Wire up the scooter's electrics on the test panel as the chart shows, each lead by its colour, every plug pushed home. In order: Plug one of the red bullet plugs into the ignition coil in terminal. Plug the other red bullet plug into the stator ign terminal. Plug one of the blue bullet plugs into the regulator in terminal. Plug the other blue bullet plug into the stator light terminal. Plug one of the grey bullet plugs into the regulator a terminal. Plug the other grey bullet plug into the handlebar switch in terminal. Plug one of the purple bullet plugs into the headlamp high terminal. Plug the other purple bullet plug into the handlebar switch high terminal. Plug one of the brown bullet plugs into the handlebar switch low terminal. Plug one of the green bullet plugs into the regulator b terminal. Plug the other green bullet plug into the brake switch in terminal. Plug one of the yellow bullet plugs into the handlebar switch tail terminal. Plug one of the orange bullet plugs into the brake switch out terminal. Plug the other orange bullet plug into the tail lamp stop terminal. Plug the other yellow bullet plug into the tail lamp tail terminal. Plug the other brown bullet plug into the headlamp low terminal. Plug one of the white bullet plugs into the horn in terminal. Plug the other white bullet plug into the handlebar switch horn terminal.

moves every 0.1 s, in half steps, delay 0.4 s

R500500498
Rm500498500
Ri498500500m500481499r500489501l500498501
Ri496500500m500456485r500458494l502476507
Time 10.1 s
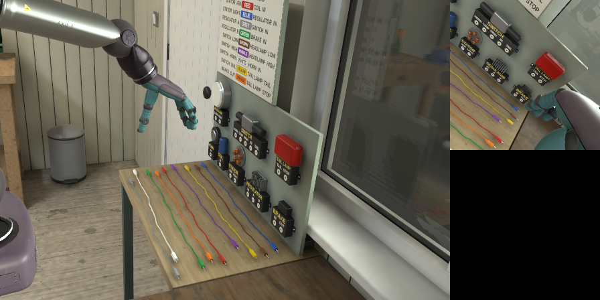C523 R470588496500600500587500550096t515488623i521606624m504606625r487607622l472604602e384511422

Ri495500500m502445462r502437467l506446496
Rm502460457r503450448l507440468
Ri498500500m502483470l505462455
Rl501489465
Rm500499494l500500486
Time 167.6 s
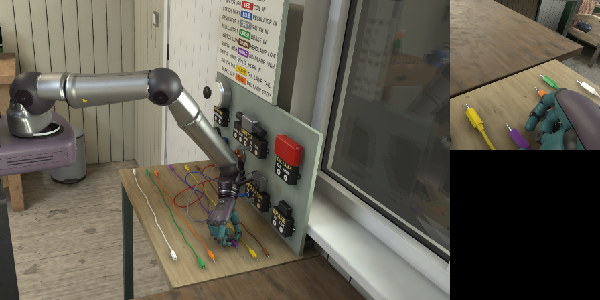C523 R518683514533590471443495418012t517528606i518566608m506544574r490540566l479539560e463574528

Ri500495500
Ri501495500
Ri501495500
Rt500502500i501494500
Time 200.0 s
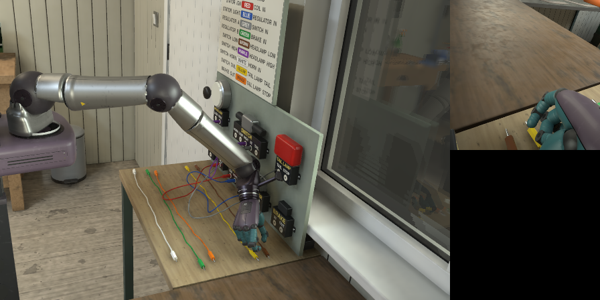C523 R539679506539590479462495408021t517522607i517572608m507544574r490540566l479539559e463576523

R498504500
Rt500505500i501495500
hold
Ri500495500
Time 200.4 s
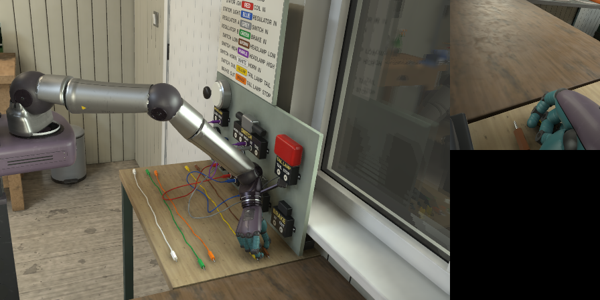C523 R540683506539590479462495408021t517522607i517572608m507544574r490540566l479539559e464583524

Rt500502500i500495500
Ri501495500
Rt500502500i501495500
Rt500503500i500494500
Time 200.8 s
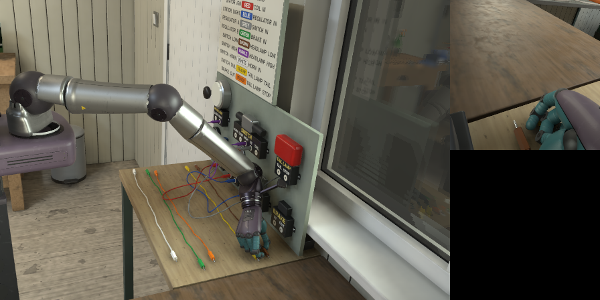C523 R540684506539590479462495408015t517526607i517568608m507544574r490540566l479539559e464583524

Rt500504500i500495500
R498502500500500500500t500504500i500494500
Rt500504500i501495500
Rt500501500
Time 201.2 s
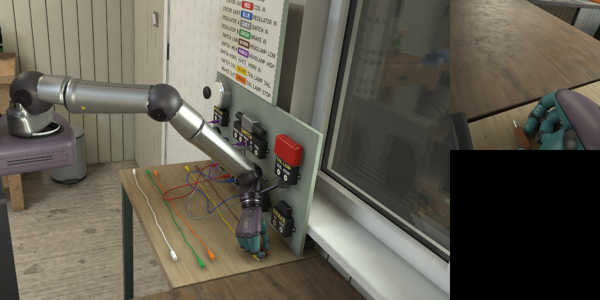C523 R540684506539590479462495408010t517528607i518563608m507544574r490540566l479539559e464583524

Rt500500499i500498498r500500499
Rt500502498i500496497m500500497r500500497l500500497
Rt500503498
R498498500t500505498i501496498m500500497r500500497
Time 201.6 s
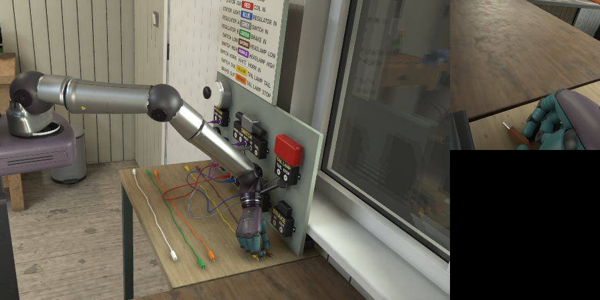C523 R540684506539590479462495408003t518532607i519557609m507544574r490540566l479539559e464583525

R498492500t500504499i501496498m500500497r500500497l501501498
R498484500i501495498m500500497l501501498
R496474498t500502499i500496498m500500497r499500497l500501498
R496466498m500500497r499500497l500500498
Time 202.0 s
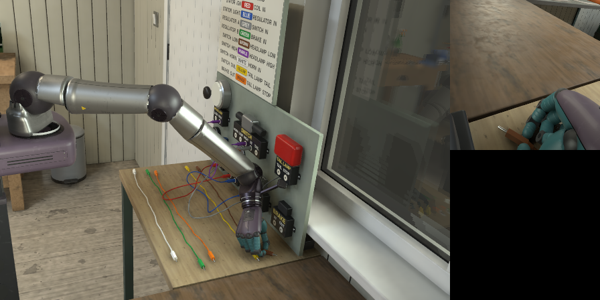C523 R540684506539590479462495408001t518534605i519555607m507544571r491540563l479540557e464583525

R492458499i501496498m500500497l500500498
R490456497m500500497r500501498l500501498
R492466497
Rm500501498r500501499
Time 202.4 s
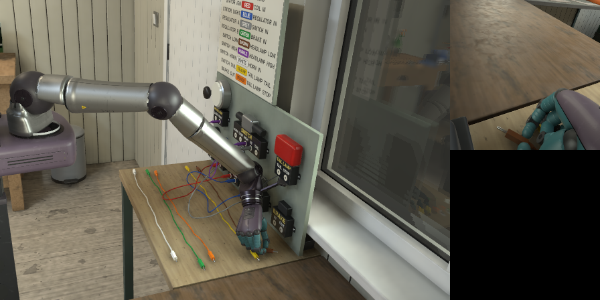C523 R540681506539590479462495408000t518534606i519555608m507544568r490540560l479541554e464582524

Rr500501499l500500499
Rt501502499
Ri501495498m500500499r500501499
hold
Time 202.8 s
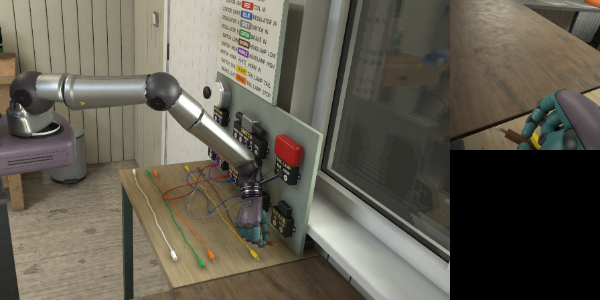C523 R539675505539590479462495407000t518535606i519555608m507544565r490541558l478542552e463575523

hold
R470494505500496500500t501506497i501493496m500500501
R441488510498490500500t501509495i502490493
R405482516498486500500
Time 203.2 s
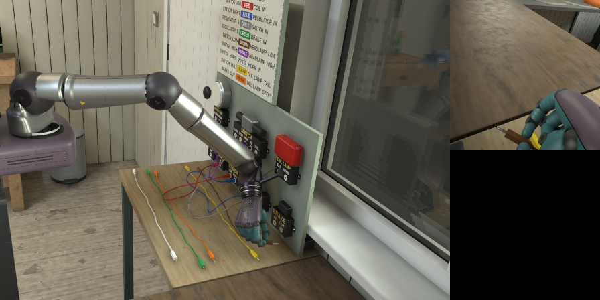C523 R539675505539590479462495408001t518534606i519555608m507545563r490542557l478541551e463575522

R384480520496482502500t501511494i502488493m500500499r500501499
R370480524496480502500t501511495
R362478525496480502500
R358476527498480502500
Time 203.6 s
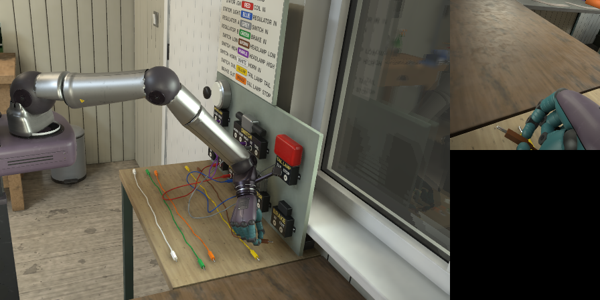C523 R534674506540590480465495406000t518534606i519555608m507545564r490542557l478541551e462571522

R358476531498478504500e469428507
R362472543498478504500e471438513
R367470554496478504500
R376464567496480502500
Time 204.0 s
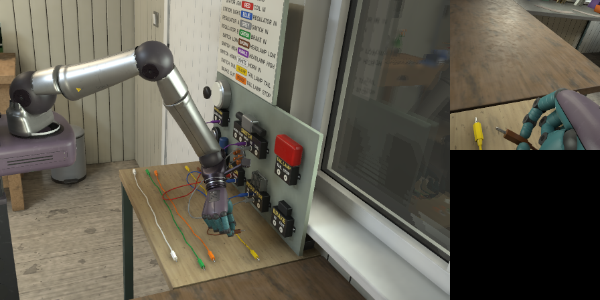C523 R513671510541589483476493403000t518534607i521554608m507545563r490543556l478541551e458556521

R388462578496478502500
R399458591496478502500
R410456604498478502500
R423454613498480502500e482472562
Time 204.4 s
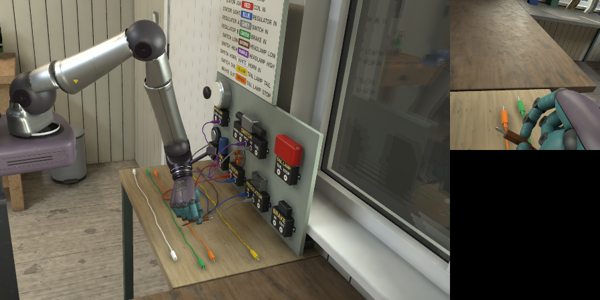C523 R491667517541590487489491401000t518534607i521554609m507545563r490543556l478541551e453544523

R434454618498480502500e482476562
R446450620496478502500e478476563
R461448623496478502500e474476561
R487440620496478502500t502512494e471472549
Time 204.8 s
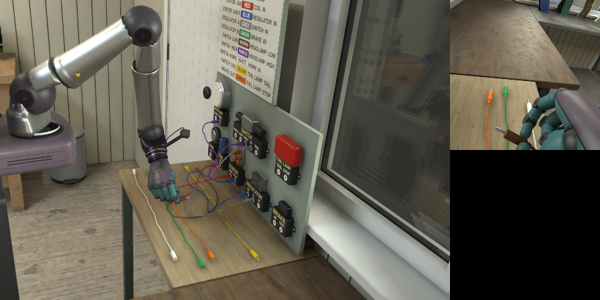C523 R474660532542590491501489401000t518534607i521554608m507545563r490543556l478541551e449537532

R516434615498478502500
R553432599498478502500
R583432580498478502500
R607436557496478502500
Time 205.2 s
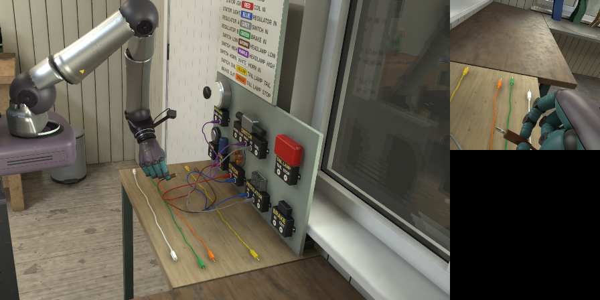C523 R466651552542591494513487402000t518534607i521554608m507545563r490543556l478541551e446532542

R619438544498478502500
R624442535498478502500
R624450533498478500500
R612470532498480500500
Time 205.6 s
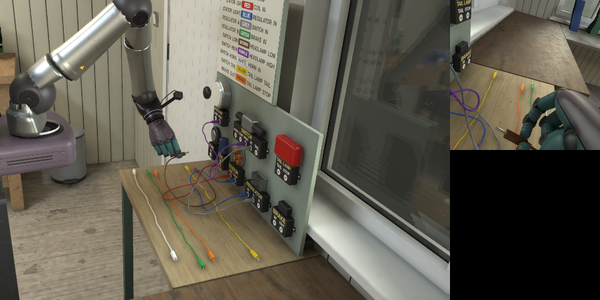C523 R474641569541591498526486404000t518534607i521554609m507545563r490543556l478541551e441527546

R598494530498484500500e528532501
R575508524e531536505
R554512518500494498500
R531506511
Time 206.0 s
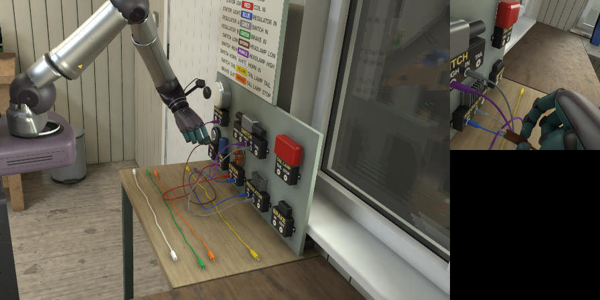C523 R495632576540592501537485409000t518534607i521554609m507545563r490543556l478541551e439525544

R513502505t503512494
hold
hold
hold
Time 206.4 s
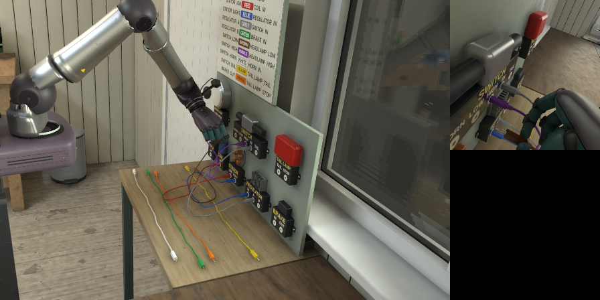C523 R507632581539592503543484411000t518534607i521554609m507545563r490543556l478541551e444530544

hold
hold
R498500498
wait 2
R508504499504508502500
R516508500506516501500
R522510502506516501500
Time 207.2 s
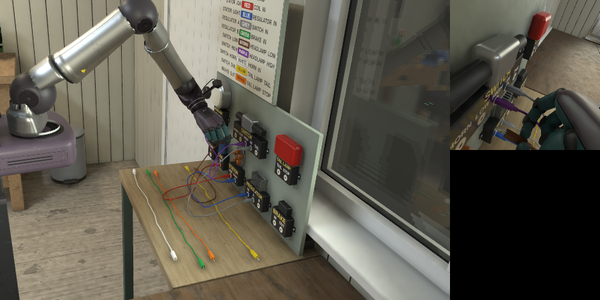C523 R508633581540592503543484411000t518534607i521554609m507545563r490543556l478541551e444531545

R523506504504512500500
R519502504
R515498504502502500500t501512494
R511500505
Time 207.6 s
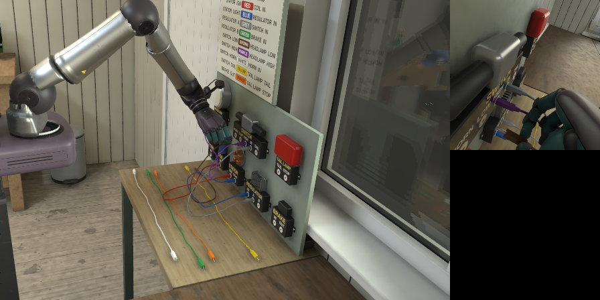C523 R510634581540592503539486409000t518534607i521554609m507545563r490543556l478541551e445533545

R508500503
R506498501
R504494500
R502492498
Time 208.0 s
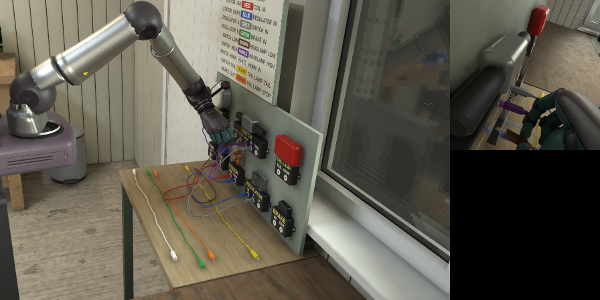C523 R513634582540592503535487407000t518534607i521554609m507545563r490543556l478541551e447535546

R500490498
R500490500
R500488500
R498488502
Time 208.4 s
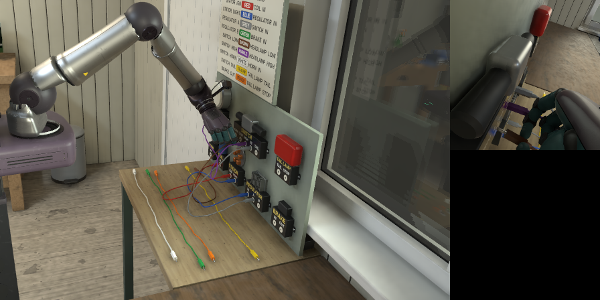C523 R514634583539592503535488407000t518534607i521554609m507545563r490543556l478541551e447536547

R498488500
hold
hold
hold
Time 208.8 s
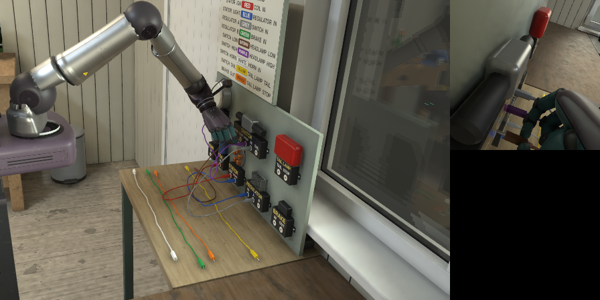C523 R514633583539592503535488407000t517535607i521554609m507545563r490543556l478541551e447535546

hold
R500494504t503518489i502483488
R501492508t504522486i503479484
R503492508t504522485
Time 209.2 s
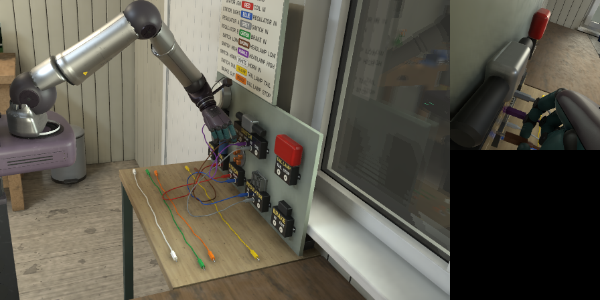C523 R514632583539592503535488407000t517534607i521554609m507545563r490543556l478541551e447535546

R505494506
R509494505i505479483
R511496507
R511496507
R511496507
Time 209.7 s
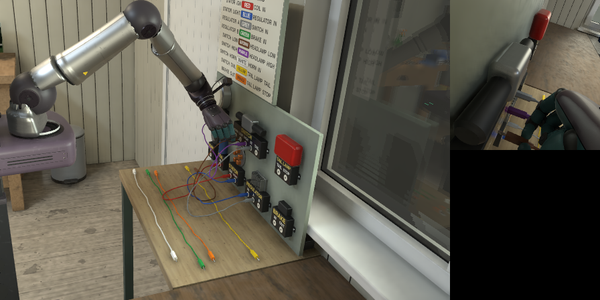C523 R514631584539592503535488407000t516535607i519554609m507545563r490543556l478541551e447535546

R513494509
R515494510
R517494510t505520487i505478482
R517496510
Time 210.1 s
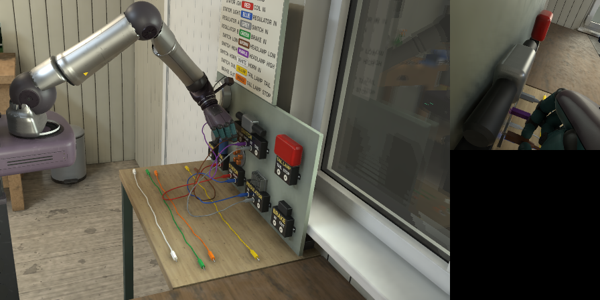C523 R515631584539592503535488407000t516536606i518555610m507545563r490543556l478541551e447536547

hold
hold
hold
R502498502t506519488i505480484
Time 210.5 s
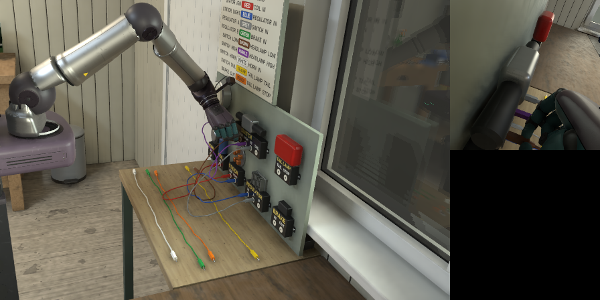C523 R517631585539592503535488407000t515536606i518555610m507545563r490543556l478541551e448537548

R496500496500500500500t504513493i503485490
R493500495t501505498i501494497
Rt500499500i500501500
Rt499497500i499503500
Rt499495501i499505500
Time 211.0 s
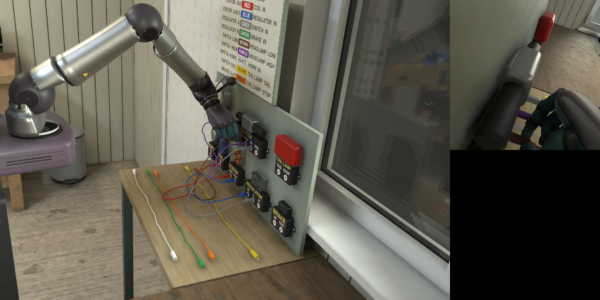C523 R517631585539592503535488407000t514536606i518555610m507545563r490543556l478541551e448537548

Rt501491501i499510498m500499505r500498503l500499501
Rt502496500i499508498m500499506r500497504l501498505
Rt503500499i500503498m499500507r500499505l500499504
Rt502503499m499500506r500499503l500499503
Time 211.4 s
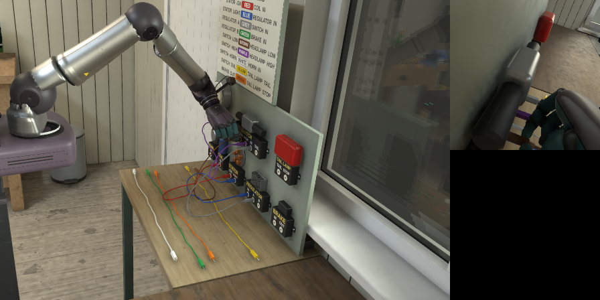C523 R517631585539592503535488407001t514535606i518556610m507545563r490543556l478541551e448536548

Ri500498500m500500505r500500502l500500502
R496498498m500500502r500500502
R494492497m500500502r500500502l501500502
R487484493t500495501i499504500r500500502
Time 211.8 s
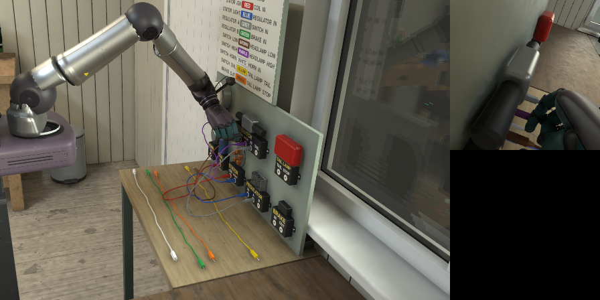C523 R516631585539592502535488407010t516529607i517565608m506544569r490541560l478540555e447536547

R474474487r500500502l500500502
R458468480500502500500t500496500r500500502l500500502
R434470469502508500500i500501500r500500502
R419482456502516498500
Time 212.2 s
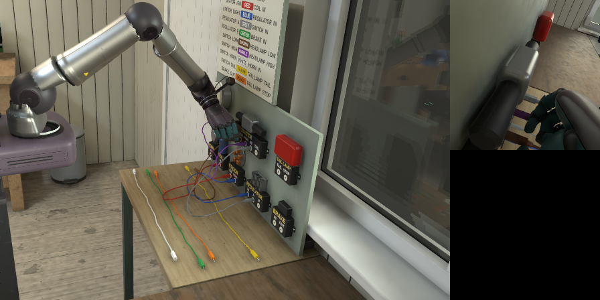C523 R516631585539592502535488407007t517531606i518563608m506544573r490541563l478540557e447536547

R426508431504524498500
R446536405504530498500
R468556387506534497500e512508461
R479566380506536497500
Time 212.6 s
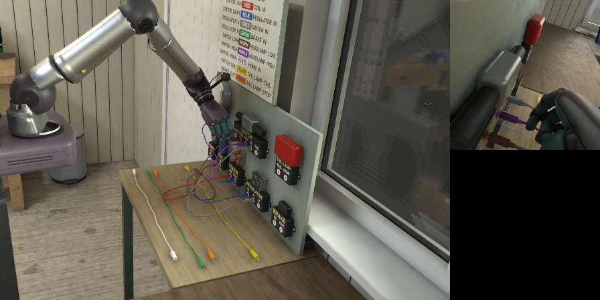C523 R509626581539592502533488406014t517526606i517568608m506544574r490541566l478539560e442528544

R485568377506536497500
R485568377504536498500
R485566377504536498500
R485566377504536498500
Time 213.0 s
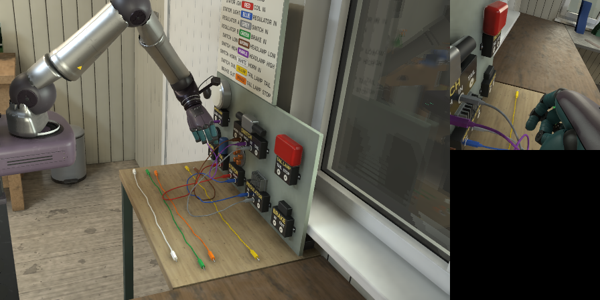C523 R500631569541591498519490402014t517526606i517568608m506544574r490541566l478539560e441527540

R487566377506534497500
R487568377506534497500
R487568377506534495500
R485568379504536496500e520544444
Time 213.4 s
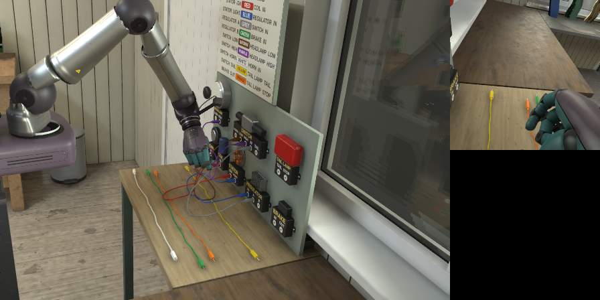C523 R498642548541591492499492400014t517526606i517568608m506544574r490541566l478539560e445531533

R485566379504536496500
R487566381504534498500
R490564386506532497500
R494562402506528497500
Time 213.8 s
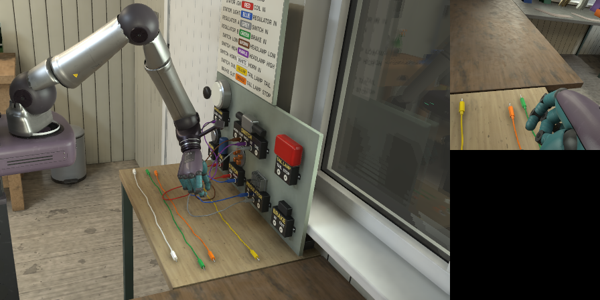C523 R497653528541590487479496402014t517526606i517568608m506544574r490541566l478539560e448536525

R500558428504520498500
R507552453
R508536477
R505518489
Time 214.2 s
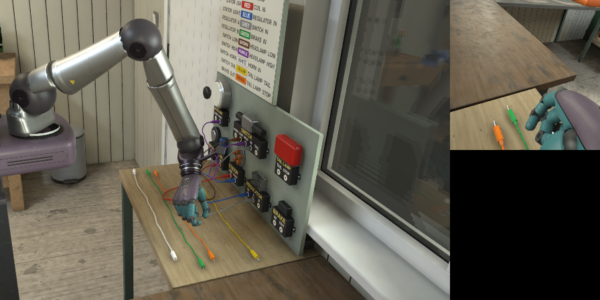C523 R495666505539590481458499409014t517526606i517568608m506544574r490541566l478539560e452546514

hold
hold
hold
hold
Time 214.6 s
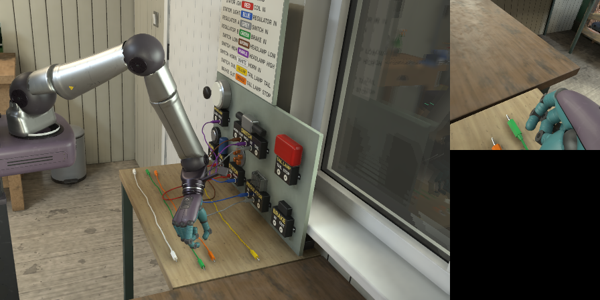C523 R496674498538590479452500412014t517526606i517568608m506544574r490541566l478539560e454551511

hold
hold
R498498502
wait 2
R497504486500494500500t500498500i500502499
R495510470500488500500
R491520457500482500500t500498500i500502500
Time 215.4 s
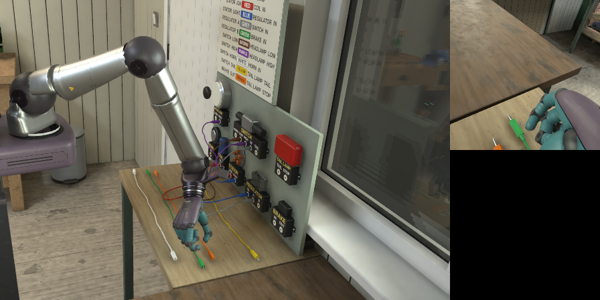C523 R496675497539590479452500412014t517526606i517568608m506544574r490541566l478539560e454552511

R492526459500480500500
R494532466
R496534478500492500500
R497530488
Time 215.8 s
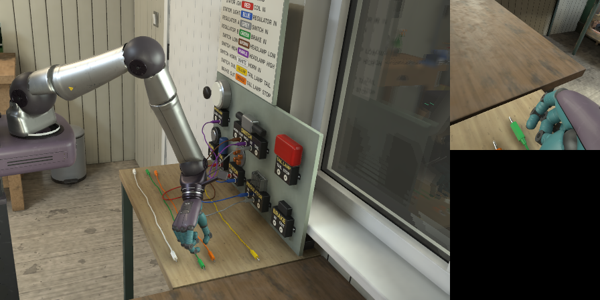C523 R496676495539590481455500411017t517525606i517569607m506544574r490541566l478539560e454552510

R497524494
R498518498
hold
R498504500
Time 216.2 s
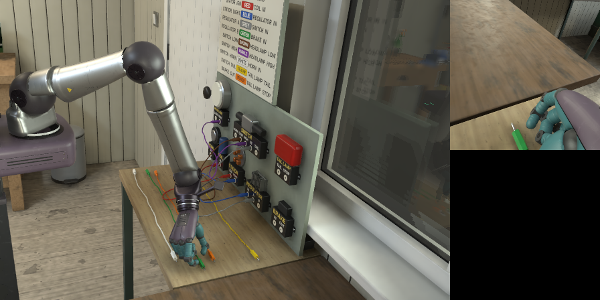C523 R496681489540590484462500407018t517524606i517570608m506544574r490541566l478539560e454554508

hold
R498500500t500505500i500495500
hold
Ri500495500
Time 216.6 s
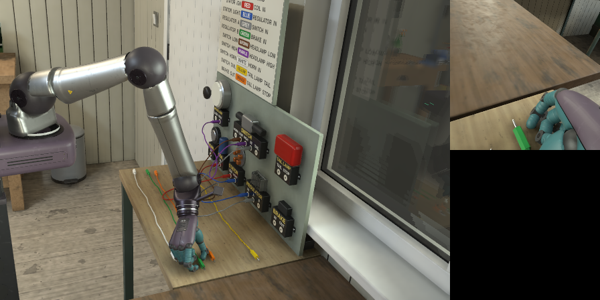C523 R496684489540590484463500407018t517524606i517570608m506544574r490541566l478539560e455557508

Ri501495500
Ri501495500
Rt500502500i501495500
Rt500503500i500495500
Ri500495500
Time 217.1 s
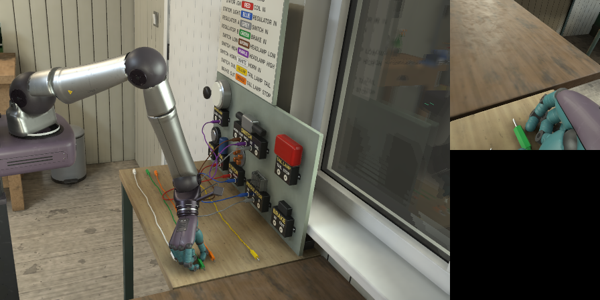C523 R496684489540590484463500407011t517528606i517565608m506544574r490541566l478539560e455557508

Rt500499500i500499500
Rt500502499i500498498m500500499r500500499l501500499
Rt500503498m500500497r500500497l501500497
R498492500t500505498i500497498
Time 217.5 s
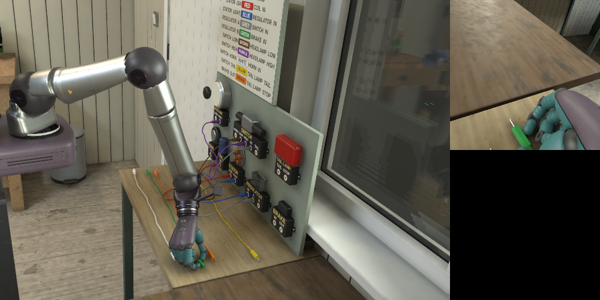C523 R496684489540590484463500407007t518530606i518560608m506544574r490541566l478539560e455557508

R498482500t500502500i500497500m500500497r500500497l500500497
R498472500i500498500m500500497r500500497l500500498
R496466498m500500497
R494460499t500501500i500498500r499501498l500501499
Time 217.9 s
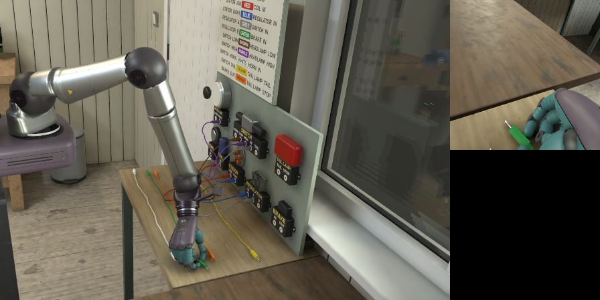C523 R496684489540590484463500407004t518532606i518558607m506544573r490541565l479539558e455557508

R490458497
R492466497t500502500r500501500
Rt500502499i500497499
hold
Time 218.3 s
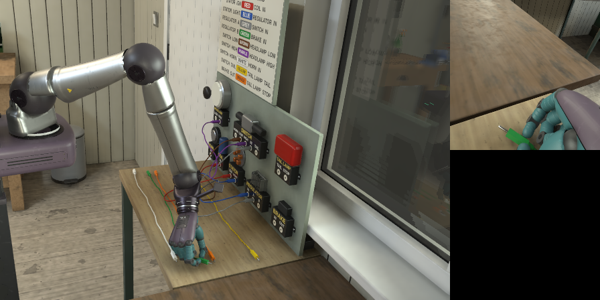C523 R496681489540590484463500407001t518534606i519556607m506544569r490540561l479539555e454554508

Rt500503499
hold
hold
R510488519500490500500t501505498i501495498m500500499r500500499l500500499
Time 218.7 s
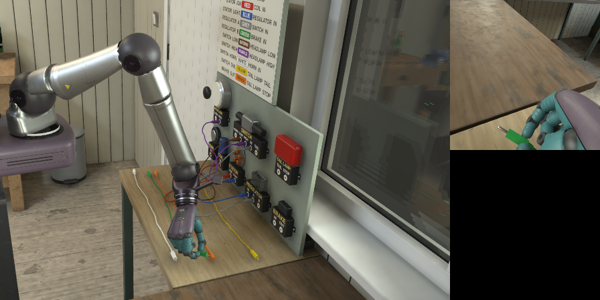C523 R495675488541590484463500407000t518534606i519555608m506544568r490541560l479540555e452549507

R525478542500480500500i501495497m500501498r499501498l500500498e497486512
R543464566500468500500t501506497i501494497m500500497r500501497l500501498
R553454579502462500500m500500497l500501498
R560450590502456500500m500501497r500501498l500501498
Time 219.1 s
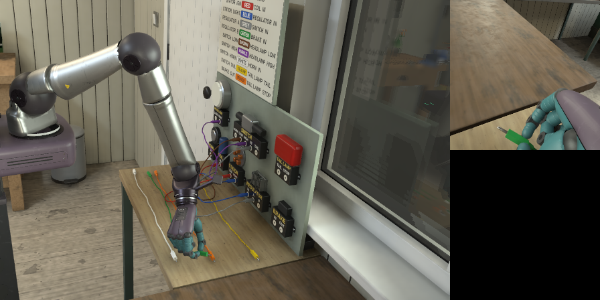C523 R495675488540590484463500407000t517534606i519555608m506544568r490542560l479540555e452549507

R560448596502454498500
R559458604502452498500
R554470611504452498500
R541494616504452500500
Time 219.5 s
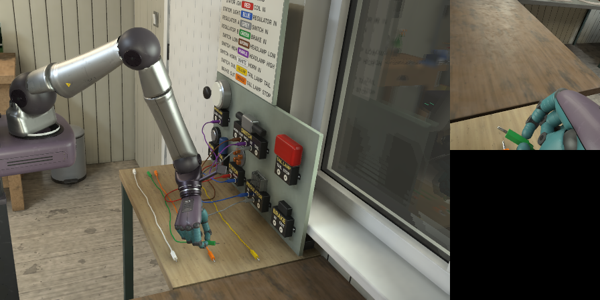C523 R500671497542590490476500403000t518534607i519555608m506544565r490542558l478541553e451546510

R531516619502452500500
R522536616502452500500e525532531
R526546608502454500500
R537544585504458500500
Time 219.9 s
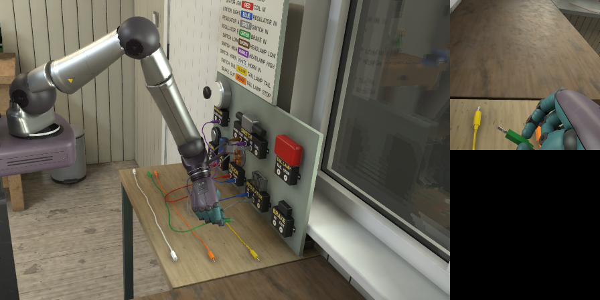C523 R510664514543590503503502400001t518534607i519555608m506545563r490543557l478542551e450541516

R551534559502464500500t501507497i501494497r500500499
R552522535502476498500t501508496i502493496
R545514521t501509495i502492495
R527506511t501510494i502490494
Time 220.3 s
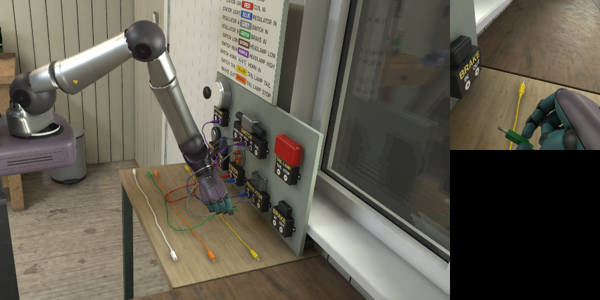C523 R515668534541590515530503405001t518534607i519555608m506545563r490543557l478542551e453545522

Rt501507497i500493496
Rt501505498i499495497
hold
Rt501506497i501494497
